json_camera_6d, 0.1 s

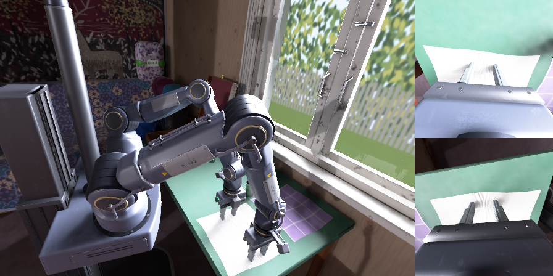R 169 395 703, -6 89 45, -90 15 -42, 42. L 85 315 851, -6 89 45, 90 -15 42, 42. Base. Camera 669, 6 -89 -45
{"right": {"position": [0.169, 0.395, 0.703], "rotation": [0.439, 0.425, -0.791, -0.896, 0.146, -0.419], "gripper": 0.042}, "left": {"position": [0.085, 0.315, 0.851], "rotation": [-0.440, -0.427, 0.790, 0.896, -0.148, 0.419], "gripper": 0.042}, "base": [0.000, 0.000, 0.000]}

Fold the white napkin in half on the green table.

{"right": {"position": [0.168, 0.397, 0.704], "rotation": [0.440, 0.427, -0.790, -0.896, 0.144, -0.420], "gripper": 0.042}, "left": {"position": [0.084, 0.317, 0.852], "rotation": [-0.440, -0.428, 0.790, 0.896, -0.147, 0.419], "gripper": 0.042}, "base": [0.000, 0.000, 0.000]}
